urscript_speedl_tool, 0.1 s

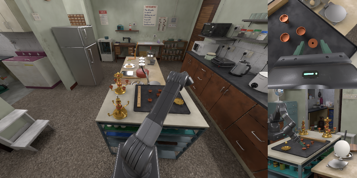R 389 618 795, -48 74 46, 69 0 72, 57. Base. Camera 679, 0 61 79, 100 0 0

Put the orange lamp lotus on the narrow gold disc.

speedl(in_tool([-0.038, -0.001, 0.103, 0.00, 0.00, 0.00]), a=5)
rq_move(124)
set_base([0.000, 0.000, 0.00])
